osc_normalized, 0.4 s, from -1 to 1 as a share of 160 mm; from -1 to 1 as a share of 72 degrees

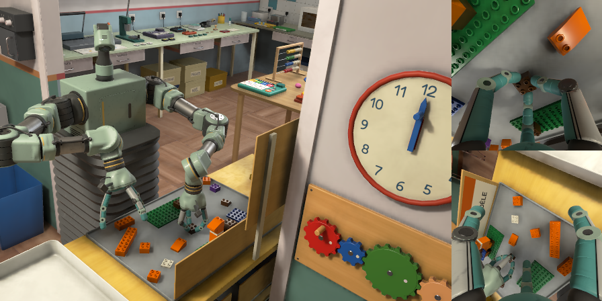R 497 -263 962, 47 -4 -88, -88 7 -48, 142, tips 0 -82 147, 71 41 147, -71 41 147. L 537 -29 827, 0 0 -100, -8 -100 0, 25, tips 0 16 144, 20 -8 146, -21 -9 145. Base. Camera 1359 -930 1723, -55 71 -44, 76 64 8

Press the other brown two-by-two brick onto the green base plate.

[0.000, 0.000, 0.000, 0.000, 0.000, 0.000, -1.00, 0.000, 0.000, 0.000, 0.000, 0.000, 0.000, 0.000, 0.000, 0.000, -0.023, 0.002, 0.123, 0.000, 0.000, 0.000, 0.86, 0.000, 0.000, 0.000, 0.000, 0.000, 0.000, 0.000, 0.000, 0.000, 0.000, 0.000, 0.000]
